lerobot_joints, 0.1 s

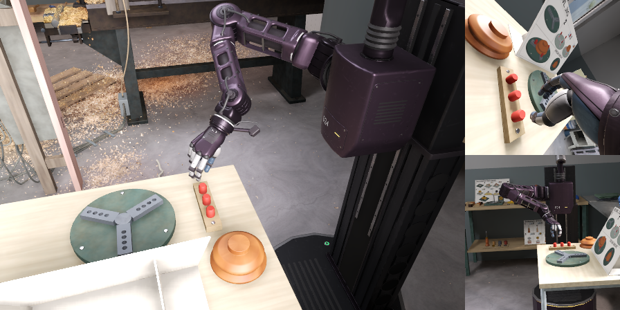R joints 107 44 -130 136 18 -48 78, 434 -55 817, 29 0 -96, 66 72 20, 35, tips 13 17 104, 20 64 105, 5 66 105, -9 34 55, -18 33 49. Torso joints 535. Base. Camera 518 647 1389, -18 -78 -59, -98 22 1
{"j1.pos": 107.2, "j2.pos": 43.7, "j3.pos": -130.0, "j4.pos": 136.2, "j5.pos": 18.1, "j6.pos": -47.7, "j7.pos": 77.5, "grip.pos": 44, "thumb_x.pos": 13.1, "thumb_y.pos": 17.4, "thumb_z.pos": 104.1, "index_x.pos": 19.7, "index_y.pos": 64.3, "index_z.pos": 104.9, "middle_x.pos": 5.4, "middle_y.pos": 66.3, "middle_z.pos": 105.0, "ring_x.pos": -8.6, "ring_y.pos": 33.7, "ring_z.pos": 54.8, "little_x.pos": -18.2, "little_y.pos": 32.7, "little_z.pos": 49.5, "t1.pos": 534.5, "forward.pos": 0.0, "left.pos": 0.0, "turn_left.pos": 0.0}

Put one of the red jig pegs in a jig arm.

{"j1.pos": 101.9, "j2.pos": 47.2, "j3.pos": -128.6, "j4.pos": 134.1, "j5.pos": 15.8, "j6.pos": -42.8, "j7.pos": 71.4, "grip.pos": 28, "thumb_x.pos": 13.1, "thumb_y.pos": 21.7, "thumb_z.pos": 102.7, "index_x.pos": 19.7, "index_y.pos": 60.0, "index_z.pos": 104.7, "middle_x.pos": 5.4, "middle_y.pos": 60.9, "middle_z.pos": 104.3, "ring_x.pos": -8.6, "ring_y.pos": 33.8, "ring_z.pos": 54.6, "little_x.pos": -18.0, "little_y.pos": 32.6, "little_z.pos": 49.4, "t1.pos": 535.2, "forward.pos": 0.0, "left.pos": 0.0, "turn_left.pos": 0.0}
